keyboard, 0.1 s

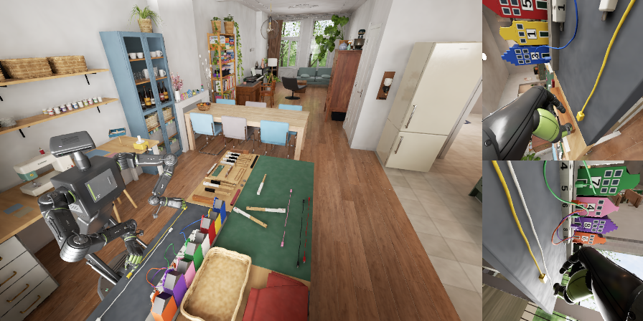R -608 1027 631, -27 61 -75, 94 -2 -35, 11, tips 15 29 124, 15 65 126, 6 44 75, -10 40 66, -22 40 59. L -444 1026 1113, 25 63 73, -94 0 33, 12, tips 15 -28 125, 15 -66 125, 6 -43 74, -10 -40 66, -21 -39 60. Base. Camera 1077, -1 51 86, 100 2 0

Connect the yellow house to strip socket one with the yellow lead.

R> a1 f2 L> f2
